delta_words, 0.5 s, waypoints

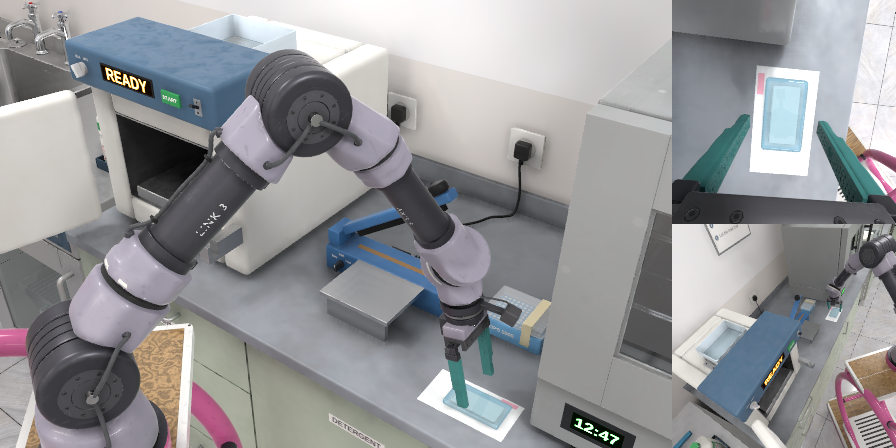R 221 910 891, 19 97 -14, -60 0 -80, 80. Camera 961, -1 55 84, 100 1 0

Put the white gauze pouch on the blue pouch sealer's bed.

R right 6 down 32 near 6 tipaway 0
